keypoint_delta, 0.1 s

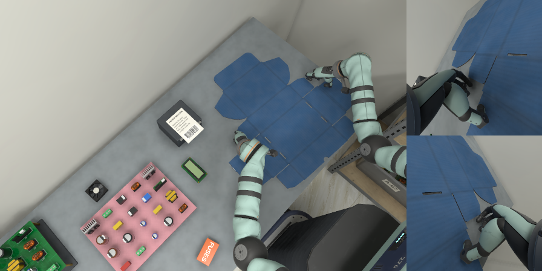R 445 1094 606, 12 99 0, -88 11 47, 30, tips 13 10 91, 13 69 91, 5 37 62. L 129 1094 340, -2 99 -12, 30 -11 -95, 30, tips 13 -10 91, 13 -69 91, 6 -36 62. Base. Camera 1096, 0 94 33, 100 0 0

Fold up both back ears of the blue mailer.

R499507499505499499497500503t500500500i499500500m500500500 L501506500501500495498501504t500500500i499500500m500500500 B500500500
